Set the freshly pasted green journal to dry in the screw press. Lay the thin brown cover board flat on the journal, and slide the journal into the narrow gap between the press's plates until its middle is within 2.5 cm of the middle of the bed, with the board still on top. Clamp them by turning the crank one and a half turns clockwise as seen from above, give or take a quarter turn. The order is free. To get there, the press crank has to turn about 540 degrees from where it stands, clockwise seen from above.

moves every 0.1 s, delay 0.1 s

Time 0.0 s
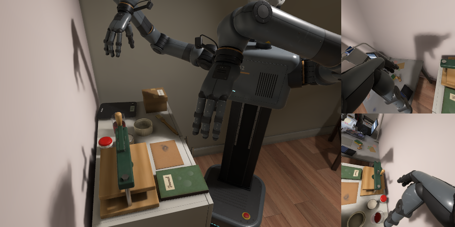C533 R455569472500600500458500409096t517487622i529606624m506607625r482607621e489584548 L527580364500600500542500591096t517513622i529394623m506393625r482393621e623555388

hold
R500498500 L500498500
R500493500e500493500 L500493500e500493500
R501486500e500486500 L500487500e500486500
R501480500e500481500 L501481500e500481500
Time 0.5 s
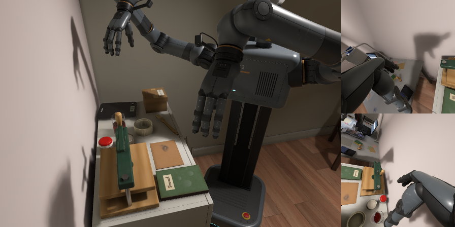C533 R455567472500600500458500409096t517487622i529606624m506607625r482607621e489583547 L526578364500600500542500591096t517513622i529394623m506393625r482393621e623553388

R501476500e499478498 L501476500e500479501
R500476500e499478498 L500475500e499478501
R500477500e500478499 L500477501e499479500
R500479500e500479500 L500478500e500479500
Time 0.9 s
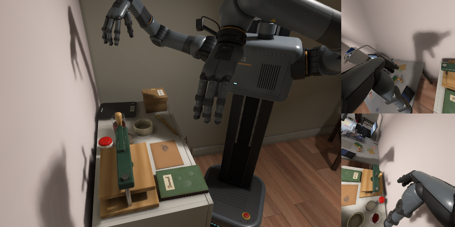C533 R455557472500600500458500409096t517487622i529606624m506607625r482607621e489574547 L527568364500600500542500591096t517513622i529394623m506393625r482393621e623545388

R500479500e500479500 L500479500e500479500
R500479500e500479501 L501480500e500479500
R500479500e500479500 L501480500e501479500
R501480500e500480500 L501480500e500480500
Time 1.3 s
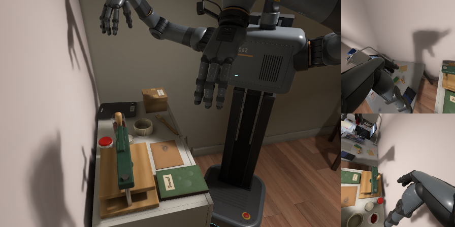C533 R455548472500600500458500409096t517487622i529606624m506607625r482607621e489565547 L527559364500600500542500591096t517513622i529394623m506393625r482393621e623535388

R501481500e500481500 L500480500e500480500
R500480500e500480500 L500480500e500480500
R500480500e500480500 L500480500e500480500
R500481500e500481501 L500481500e500481500
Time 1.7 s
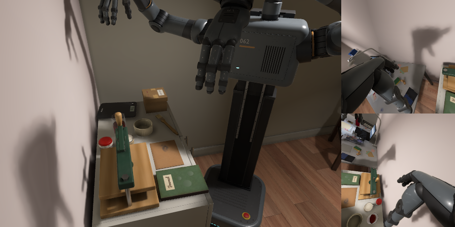C533 R455539472500600500458500409096t517487622i529606624m506607625r482607621e489556547 L527550364500600500542500591096t517513622i529394623m506393625r482393621e623527388

R500482500e501482501 L500482500e500481500
R500485500e501483502 L500485500e501483499
R501490500e502488503 L500490500e501487498
hold
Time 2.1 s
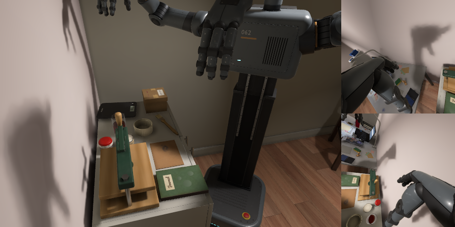C533 R455532472500600500458500409096t517487622i529606624m506607625r482607621e489548547 L527543364500600500542500591096t517513622i529394623m506393625r482393621e623519388

hold
hold
R500499500
hold
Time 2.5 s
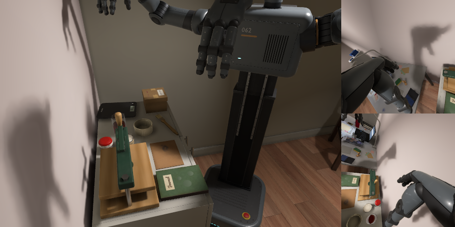C533 R455532472500600500458500409096t517487622i529606624m506607625r482607621e489547548 L526543364500600500542500591096t517513622i529394623m506393625r482393621e623517388

L501499501
R500501498500499500500
R500503495500497501500
R500506490499494502500
R500510485498490503500
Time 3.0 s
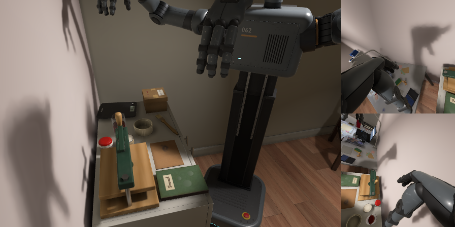C533 R455533472500600500460500408096t517487622i529606624m506607625r482607621e489547548 L527542364500600500542500591096t517513622i529394623m506393625r482393621e623517388

R501513481498488503500
R502516478497486504500
R504519474496483505500
R505522469494481505500
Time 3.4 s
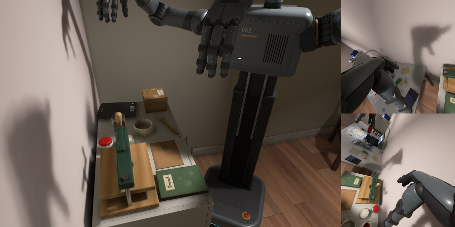C533 R455538464495600496476495403096t517487622i529606623m506607625r482607621e489548547 L527542364500600500542500591096t517513622i529394623m506393625r482393621e623517388

R507524466493481505500
R510526463491480505500
R513528460490479506500
R515529459488479506500
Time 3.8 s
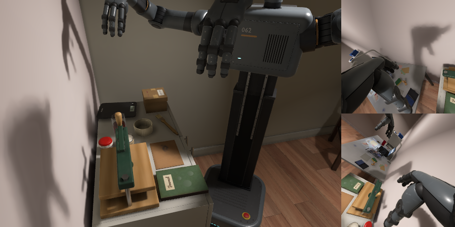C533 R458548449490598484506485401096t517487622i529606623m506607625r482607621e487552545 L527542364500600500542500591096t517513622i529394623m506393625r482393621e623517388

R518530457486480506500
R521530457484481505500
R524530457483483505500e496518491
R525531458482486505500e497516492
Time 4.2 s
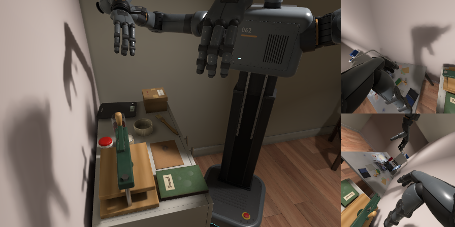C533 R466561429490592463537469412096t517487622i529606623m506607625r482607621e485558542 L527542364500600500542500591096t517513622i529394623m506393625r482393621e623517388

R526531460482489504500e498516493
R527531462483492504500e498518492
R527532465484495504500e498517491
R525534468486499504500e498516490
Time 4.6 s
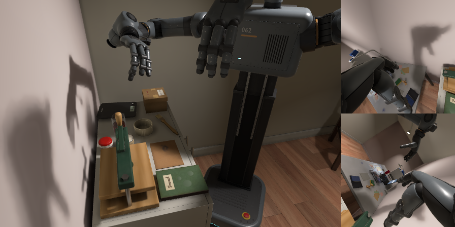C533 R478573411493579439553451430096t517487622i529606623m506607625r482607621e484564538 L527542364500600500542500591096t517513622i529394623m506393625r482393621e623517388

R524537472489502504500e499516491
R524540477492503504500e499516490
R524543482496504505500e499515490
R524546487500506506500e499513490
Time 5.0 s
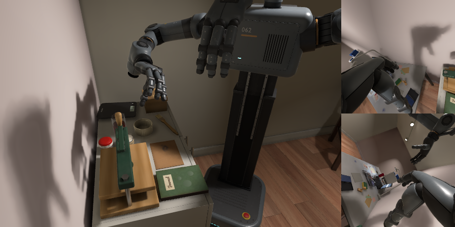C533 R489588398488568427556444439096t517487622i529606623m506607625r482607621e483570534 L527542364500600500542500591096t517513622i529394623m506393625r482393621e623517388

R524548492503506507500e499512491
R525550498506505507500e500512490
R525550503509504507500e499509492
R526550509511503508500e499507492
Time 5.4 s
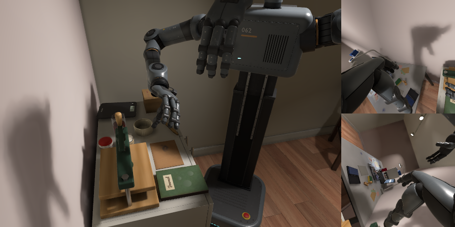C533 R499609394476568431555451433096t517487622i529606623m506607625r482607621e483576530 L527542364500600500542500591096t517513622i529394623m506393625r482393621e623517388

R525547513512501509500e499506492
R524544516513500509500e499506492
R523541519514499508500e499505493 L500500500
R522536521514497507500e499503493
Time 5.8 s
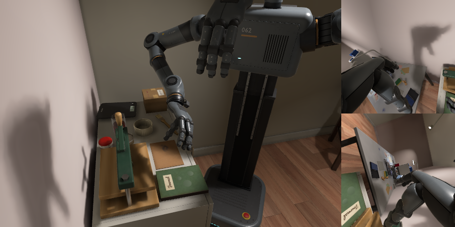C533 R509630400465575444559471424096t517487622i529606623m506607625r482607621e483579526 L527542364500600500542500591096t517513622i529394623m506393625r482393621e623517388

R520531521513497507500e499502494
R518526519511497506500e499503494
R514522517510496505500e499502495
R511517515508497503500e499501497
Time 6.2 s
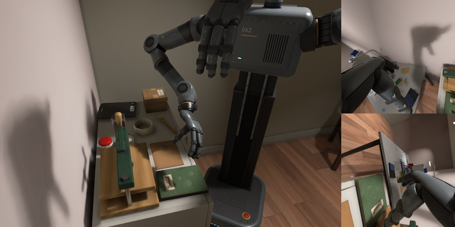C533 R518644409458580457564492424096t517487622i529606623m506607625r482607621e483581524 L527542364500600500542500591096t517513622i529394623m506393625r482393621e623517388

R508511511506498502500
R505506507504498502500
R502503503
hold
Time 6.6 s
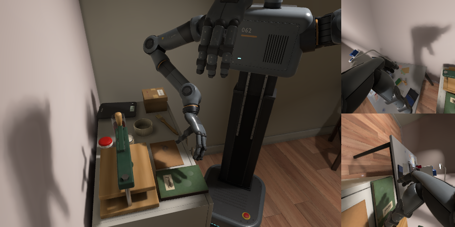C533 R521650414456582463567502426096t517487622i529606623m506607625r482607621e482581522 L527542364500600500542500591096t517513622i529394623m506393625r482393621e623517388

hold
R502503497504495500500
R504507493508489501500
R505510490511485502500
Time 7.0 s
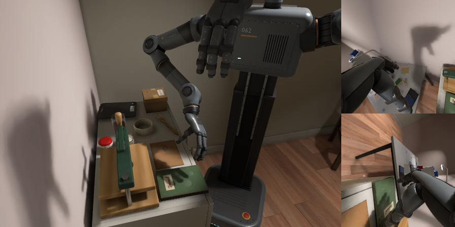C533 R522650414457583463569504428096t517487622i529606623m506607625r482607621e481581521 L527542364500600500542500591096t517513622i529394623m506393625r482393621e623517388

R505511489513483502500
R506511489514482502500
R507511490514481502500
R507511490514481502500
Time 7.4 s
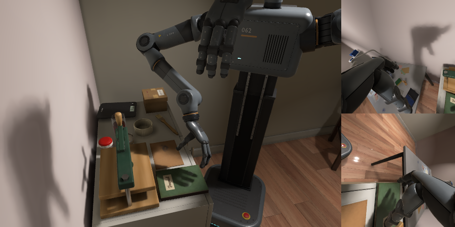C533 R525655410462587468584518450096t517487622i529606623m506607625r482607621e476574505 L527542364500600500542500591096t517513622i529394623m506393625r482393621e623517388

R507511489515481502500
R508511488515481502500
R508511488514481502500
R507513489514482501500
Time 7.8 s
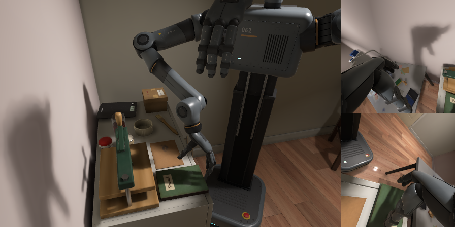C533 R528661405466591477593530481096t517487622i529606623m506607625r482607621e476570485 L527542364500600500542500591096t517513622i529394623m506393625r482393621e623517388

R506515489514482501500
R503521489513483502500
R499526490511485502500
R497524493508490501500
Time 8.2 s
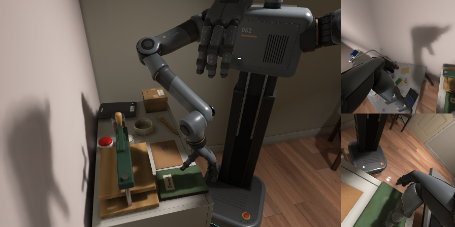C533 R530668401468594486593534513096t517487622i529606623m506607625r482607621e482571467 L527542364500600500542500591096t517513622i529394623m506393625r482393621e623517388

R497518496505494500500
R498509499
R499503500
hold
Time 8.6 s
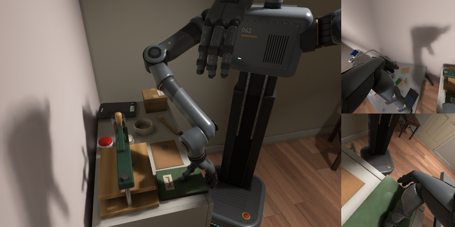C533 R529676399468594491591534526096t517486622i529606623m506607625r482607621e488576461 L527542364500600500542500591096t517513622i529394623m506393625r482393621e623517388

R499501500500500500500
Rt500502501
R499503500
R501504500
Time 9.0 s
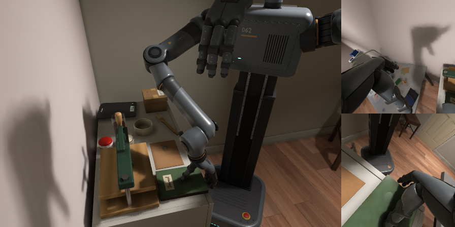C533 R529676399467594490590534526096t517486621i529606623m506607625r482607621e488576460 L527542364500600500542500591096t517513622i529394623m506393625r482393621e623517388

R507503499
R512502498t500504501
R516501497
R519502497t500507503
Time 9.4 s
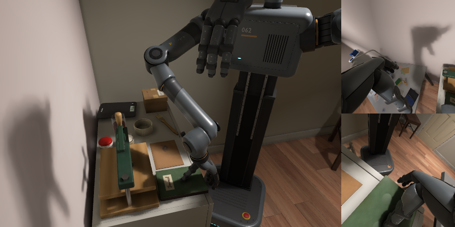C533 R531677398467594490590535526096t517483620i529606623m506607625r482607621e489577459 L527542364500600500542500591096t517513622i529394623m506393625r482393621e623517388

R520502498t499508503
R517501498t499510503
R510501499t499511504
R501502501t499512504
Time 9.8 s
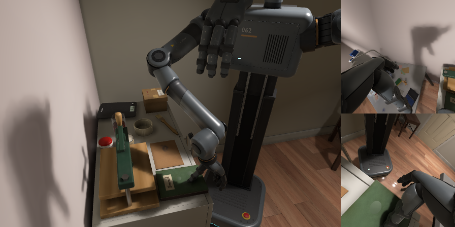C533 R538677397467594490590535526096t517482620i529606623m506607625r482607621e491578457 L527542364500600500542500591096t517513622i529394623m506393625r482393621e623517388

Rt499512504
Rt500513504
hold
Rt500513504
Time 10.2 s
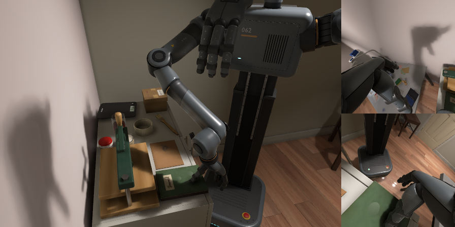C533 R538677397466594490590535526096t516485621i529606623m506607625r482607621e491578457 L527542364500600500542500591096t517513622i529394623m506393625r482393621e623517388

hold
R501506501t500513504
R501508501t501514504
R504507500
R506506500t500516505
R508506500t500518505
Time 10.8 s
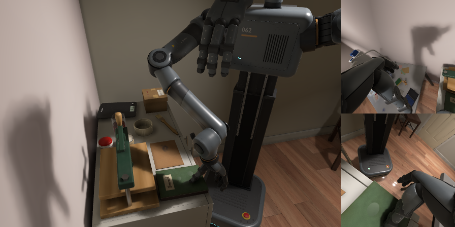C533 R539677397465593489590536526096t517483620i529606623m506607625r482607621e492579456 L527542365500600500542500591096t517513622i529394623m506393625r482393621e623517388

R511505500t499520506
R512505500t498522506
R512505500t498524507
Rt498526507
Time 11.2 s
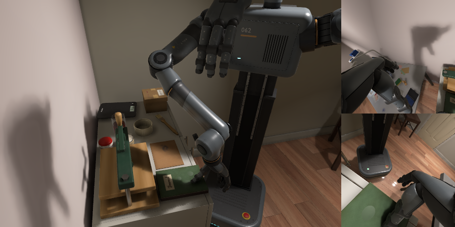C533 R541678396465593490590536525096t519480619i529606623m506607625r482607621e493580455 L526542364500600500542500591096t517513622i529394623m506393625r482393621e623517388

R506505501t498527507
Rt498528507
Rt497530507
R500499499500500500500t497531507
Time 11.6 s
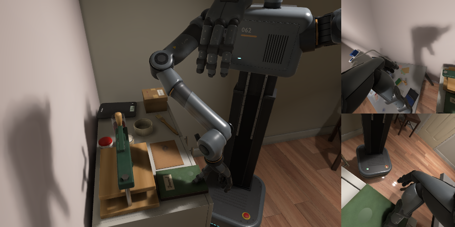C533 R542678396465593490590537525096t518481619i529606623m506607625r482607621e494580455 L527542364500600500542500591096t517513622i529394623m506393625r482393621e623517388

R498494501501499497500t497532507
R497490503501500495500
R495489501498505492500
R493488497495510490500t501512502
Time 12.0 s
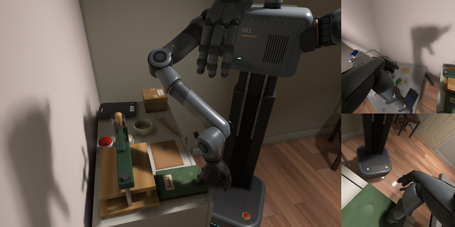C533 R541674396466593489590536525091t515499625i529606623m506607625r482607621e492578456 L527542364500600500542500591096t517513622i529394623m506393625r482393621e624517388

R490486495492514488500t501503500
R487483494490517486500t501491499
R481484494489518485500t501481496
R474487495489518486500t501480496
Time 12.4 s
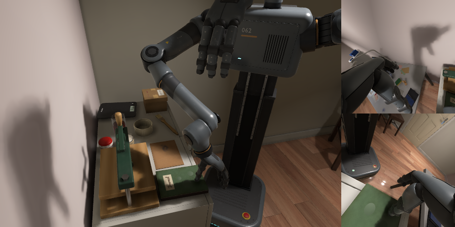C533 R538668394480597485598521504082t516508626i529606623m506607625r482607621e484576466 L527542364500600500542500591096t517513622i529394623m506393625r482393621e623517388

R465494499490516488500t501485496
R458499501491514489500 L501500499
R456502502492513490500
R456503503493512491500
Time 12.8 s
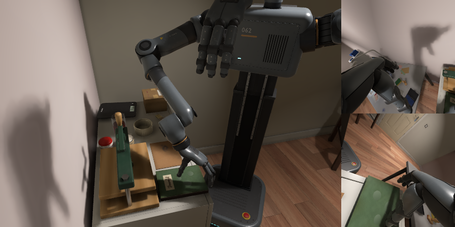C533 R524665392494596474598501478096t517488622i529606623m506607625r482607621e478575482 L527542364500600500542500591096t517513622i529394623m506393625r482393621e623517388

R461506502495509493500
R467509501497505496500e502508508
R477509500498502498500e502506501 L500500500
R484507500
